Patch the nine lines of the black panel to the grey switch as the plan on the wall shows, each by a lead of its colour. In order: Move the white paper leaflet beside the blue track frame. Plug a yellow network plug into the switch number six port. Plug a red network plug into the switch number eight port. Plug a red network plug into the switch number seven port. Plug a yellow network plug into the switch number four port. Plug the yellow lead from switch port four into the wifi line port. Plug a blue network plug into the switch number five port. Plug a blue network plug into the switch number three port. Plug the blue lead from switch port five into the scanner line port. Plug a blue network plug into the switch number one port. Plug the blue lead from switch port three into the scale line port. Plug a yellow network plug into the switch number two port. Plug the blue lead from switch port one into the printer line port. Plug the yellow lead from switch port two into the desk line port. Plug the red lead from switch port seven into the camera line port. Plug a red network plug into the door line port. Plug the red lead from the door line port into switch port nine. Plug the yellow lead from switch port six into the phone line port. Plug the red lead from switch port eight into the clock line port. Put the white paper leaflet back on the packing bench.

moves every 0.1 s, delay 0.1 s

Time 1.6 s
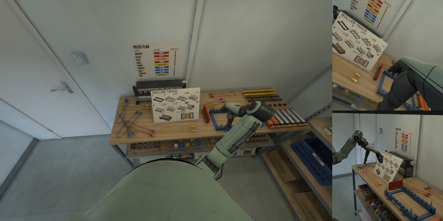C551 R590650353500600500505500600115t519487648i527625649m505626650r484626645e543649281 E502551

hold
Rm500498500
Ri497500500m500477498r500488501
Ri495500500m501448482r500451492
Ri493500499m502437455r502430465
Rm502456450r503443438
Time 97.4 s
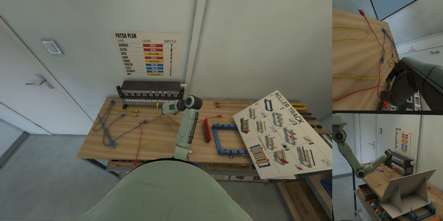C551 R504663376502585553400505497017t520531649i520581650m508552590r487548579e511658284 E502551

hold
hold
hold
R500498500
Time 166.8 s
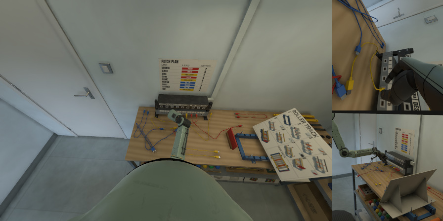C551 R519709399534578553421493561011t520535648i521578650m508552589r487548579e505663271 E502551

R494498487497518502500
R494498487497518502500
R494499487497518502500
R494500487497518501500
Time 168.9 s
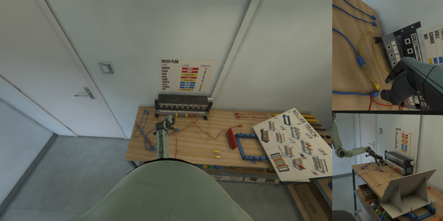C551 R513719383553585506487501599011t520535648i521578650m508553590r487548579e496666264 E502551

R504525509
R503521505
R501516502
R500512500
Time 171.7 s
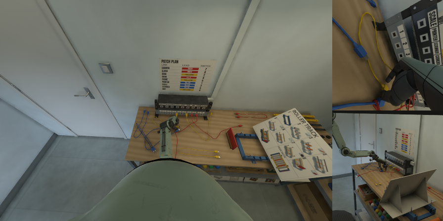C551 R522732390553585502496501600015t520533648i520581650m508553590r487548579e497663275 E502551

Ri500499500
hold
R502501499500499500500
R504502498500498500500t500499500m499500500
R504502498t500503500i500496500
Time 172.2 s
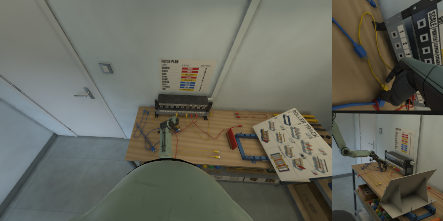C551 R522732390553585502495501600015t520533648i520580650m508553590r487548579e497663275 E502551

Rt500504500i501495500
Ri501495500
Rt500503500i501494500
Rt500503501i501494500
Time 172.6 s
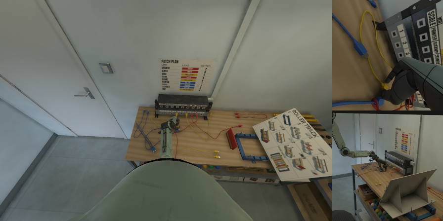C551 R523732390553585503494500600010t520536648i521578650m508553590r487548579e498663274 E502551

Rt500503500i501493499
Rt500504500i501492499
Rt500505500i501493500
Rt499500500i500498500
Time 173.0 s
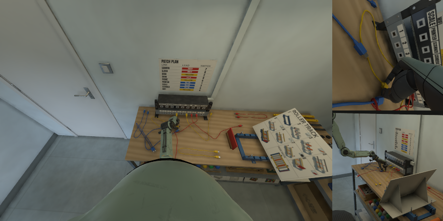C551 R523732390553585503494500600005t520539649i521573651m508553590r487548579e498663274 E502551

Rt501514496i503485495m500500498r500500498
Rt502527490i505473489m500499496r500500496
Rt504534486i507466484
R500503498499500501500m501500496r500500496
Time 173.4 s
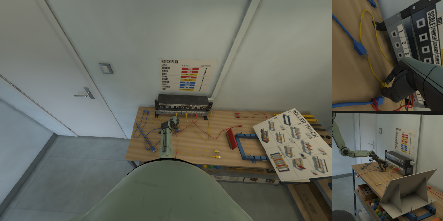C551 R523732390553584504494500600001t519542649i522571651m508553588r487548577e498663274 E502551

Rm501500496r500500497
R500499499m500500496r500500497
R500493499m500500496r500501497
R500482500t504528489i506470487m500500496r500501497
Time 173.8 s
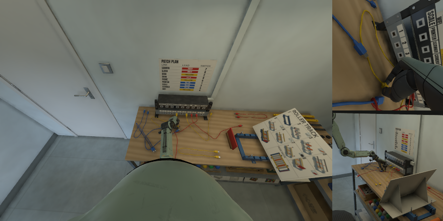C551 R523732390553585503494500600000t518543648i521571651m508552583r487548573e498663274 E502551

R500473500t503521493i504477491m500500496r500501497
R500471500t502515495i503483494m500500497r500501497
R500475500t503518494i504480493m500501497
R500485500t503516495i503482494r500501498
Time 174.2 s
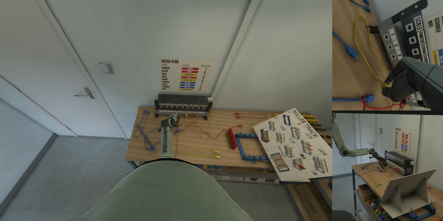C551 R523722390553585503494500600001t518542648i521571651m508553578r487550569e498663272 E502551

R500494500m500501498r500502499
hold
hold
R501500500500499500500
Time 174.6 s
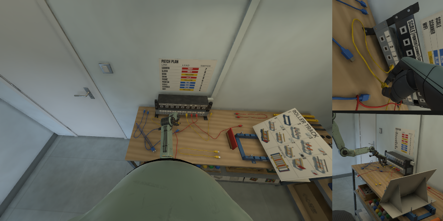C551 R523717389553585503494501600002t519542649i521571651m508554575r487552567e498663272 E502551

R505495501501496500500
R509490501501491501500
R514485500501487502500
R518481501501485501500t502517495i503481494
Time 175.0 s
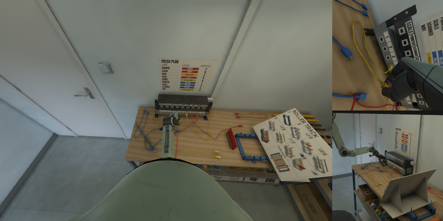C551 R525715390552585507487500599002t519542649i521571651m508554575r487552567e499664270 E502551

R519479502501483501500t503520493i504478492
R518479503501482501500t503524491i504475490
R519480503501483501500t504527490i505472488
R519480504500483501500t504530489i506470487
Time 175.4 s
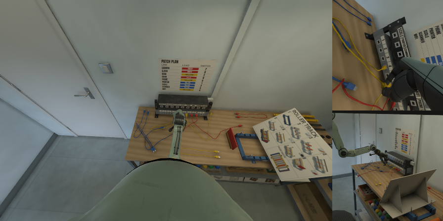C551 R532707391547586521462498593001t519542649i521571651m508554575r487552567e503664269 E502551

R519482504500482501500t505532487i507467485
R520483504500482501500
R520483504499483501500
R520484503499483501500
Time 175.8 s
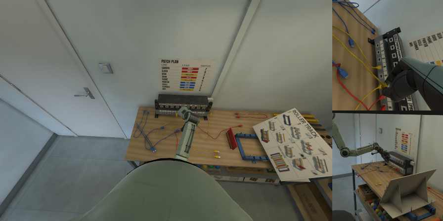C551 R541698393538586533439497579001t519542649i521570651m508554575r487552567e510662274 E502551

R519484502499483501500
R519484501499483501500
R519484500498483501500
R520484499498483501500
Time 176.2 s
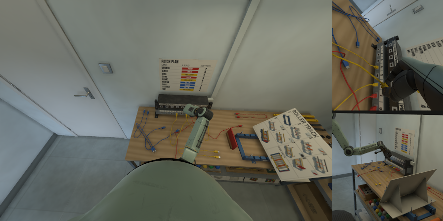C551 R549691394527587541420496560001t518542649i521570651m508554575r487552567e519657282 E502551

R520484499498482502500
R520484499498483502500
R519484499497484501500
R516486499497486501500
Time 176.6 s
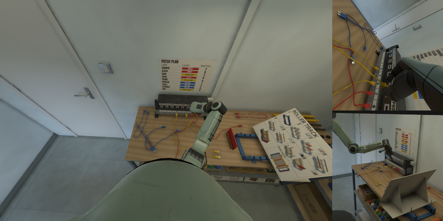C551 R557684394514588545407496537001t518542649i521570651m508554575r487552567e531649292 E502551

R512489499497489501500
R508493499498493500500t504529488i506470486
R504496500499497500500t503522492i504477491r500500499
R501499500499499500500t502515495i503483494m500501499
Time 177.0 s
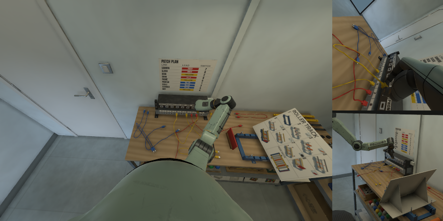C551 R562679393505590544402496520001t518542649i521570651m508554575r487552567e539640299 E502551

Rm500501500
hold
Rm500500501r500500501
R499505500e500505500
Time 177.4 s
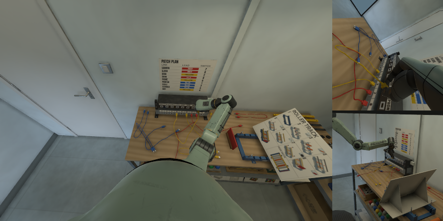C551 R562679394505590543402496519002t518541649i521570651m508555575r487552566e540639299 E502551

R499513500e500513500
R500520500e500519499
R500524500e500521499
R500524500e500521499
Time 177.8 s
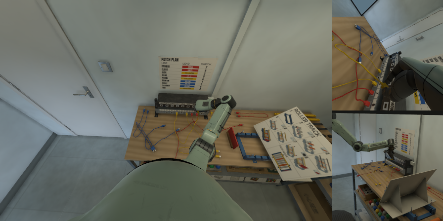C551 R562680394505590543402496520002t518541649i521570651m508555575r487552567e540639299 E502551

R500519500e500520500
R500512500e501518501
R500504500
hold
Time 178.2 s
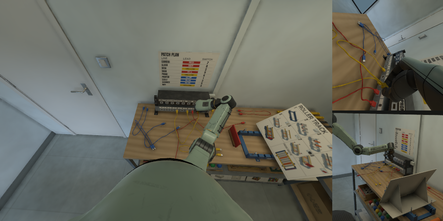C551 R562679394505590543402496520002t518541649i521570651m508555575r487552567e540639299 E502551

hold
hold
hold
hold
R498497504504499501500
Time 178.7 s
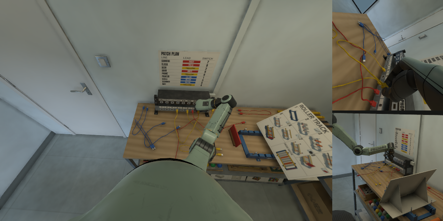C551 R562679394505590543402496520002t518541649i521570651m508555575r487552567e540639299 E502551

R496494507507497502500
R495492510507496502500
R494491513505495501500
R493491511503496500500
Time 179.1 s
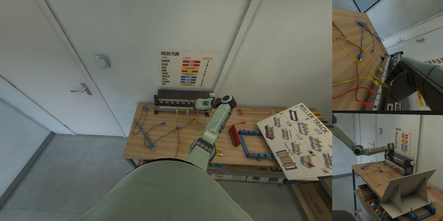C551 R561677397501586550402492516002t518541649i521570651m508555575r487552567e540639300 E502551

R494492508502497500500
R496500506501498501500t503517495
R498508506501499501500
R499513506501499500500
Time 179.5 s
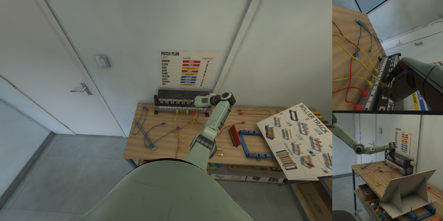C551 R558674401498585553401491510002t518541649i521570651m508555575r487552567e541636303 E502551

R499515505
R499510503
hold
hold
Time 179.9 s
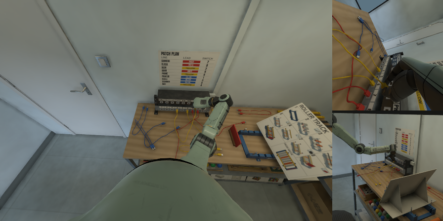C551 R558680403497584554401491509002t519541649i521570651m508555575r487552567e541635304 E502551

hold
hold
R501501505499502501500
R502501510499504502500
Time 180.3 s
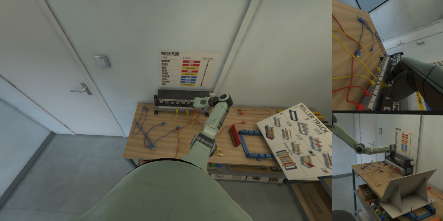C551 R558679403498584554401491509002t519541649i521570651m508555575r487552567e541635304 E502551

R502501510500503502500
R501500508
R500500507
R500500507500499500500
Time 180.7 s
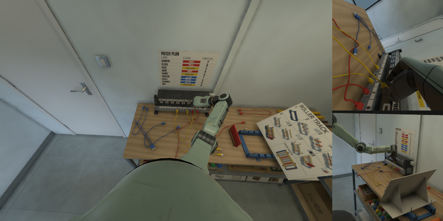C551 R558680407497585553402489513002t519541649i521570651m508555575r487552567e542632306 E502551

R501501507500498500500
R501501506500498500500
R501500504t503518494i503482494
Rt503522493i503479492
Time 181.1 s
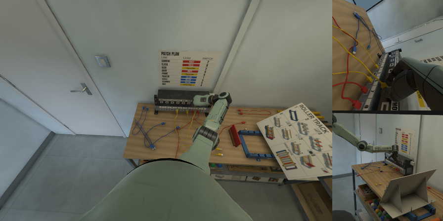C551 R559680410496585553401489511002t519541649i522570651m508555575r487552567e544627310 E502551

Rt503525491i504476490
Rt504527490i505473489
Rt504530488i505470487
Rt504533486i506467485
